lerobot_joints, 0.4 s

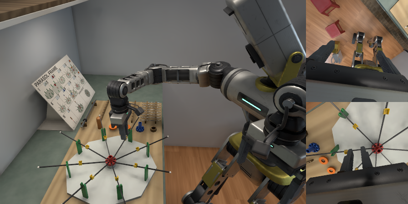R joints 69 52 -64 95 83 -102 -102, 454 -271 140, -7 5 -100, 61 79 -1, 20. L joints 119 58 -82 129 123 -104 77, 282 199 322, 0 0 -100, 0 -100 0, 110. Torso joints 368. Base. Camera 650 372 701, -38 -77 -52, -90 43 3
{"right_j1.pos": 69.4, "right_j2.pos": 52.2, "right_j3.pos": -64.1, "right_j4.pos": 95.5, "right_j5.pos": 83.3, "right_j6.pos": -101.7, "right_j7.pos": -102.2, "right_grip.pos": 18, "left_j1.pos": 119.0, "left_j2.pos": 57.9, "left_j3.pos": -82.2, "left_j4.pos": 129.1, "left_j5.pos": 123.4, "left_j6.pos": -104.2, "left_j7.pos": 76.6, "left_grip.pos": 100, "t1.pos": 367.9, "forward.pos": 0.0, "left.pos": 0.0, "turn_left.pos": 0.0}

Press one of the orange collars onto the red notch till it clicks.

{"right_j1.pos": 68.4, "right_j2.pos": 58.6, "right_j3.pos": -63.4, "right_j4.pos": 99.1, "right_j5.pos": 84.3, "right_j6.pos": -99.1, "right_j7.pos": -78.3, "right_grip.pos": 18, "left_j1.pos": 119.1, "left_j2.pos": 57.8, "left_j3.pos": -82.1, "left_j4.pos": 129.0, "left_j5.pos": 123.5, "left_j6.pos": -104.3, "left_j7.pos": 76.7, "left_grip.pos": 100, "t1.pos": 367.1, "forward.pos": 0.0, "left.pos": 0.0, "turn_left.pos": 0.0}
